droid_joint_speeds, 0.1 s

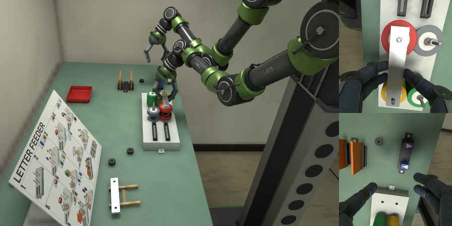R joints 59 20 97 39 -100 119, 402 -622 177, 0 0 -100, -97 -25 0, 62, tips 0 -40 145, 12 39 147, -12 39 147. L joints -67 36 61 -35 -83 -113, 373 -327 119, -4 3 -100, 100 0 -4, 21, tips 0 20 144, 12 -18 146, -12 -18 146. Torso joints 681. Base. Camera 513 773 773, -13 -82 -55, -99 9 9

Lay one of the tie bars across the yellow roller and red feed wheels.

[0.00, 0.00, 0.00, 0.00, 0.00, 0.00, 0.50, 0.000, 0.000, 0.000, 0.000, 0.000, 0.000, 0.000, 0.000, 0.000, 0.00, 0.01, -0.02, 0.00, 0.01, 0.01, 0.95, 0.000, 0.000, 0.000, 0.000, 0.000, 0.000, 0.000, 0.000, 0.000, 0.000, 0.000, 0.000, 0.00]
